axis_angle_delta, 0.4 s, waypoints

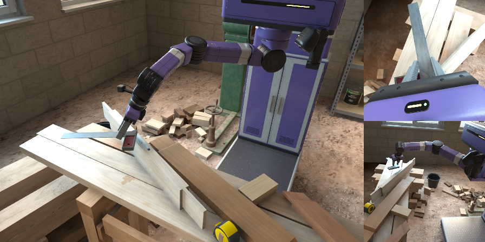R 971 -394 148, 25 -44 -86, -86 -50 0, 39. Camera 1633 261 781, -73 -41 -54, -49 87 1

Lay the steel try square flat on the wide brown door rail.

position: -4.7 14.4 0.0; rotation: 0.02 0.02 -1.00 23.8; gripper: 0.0
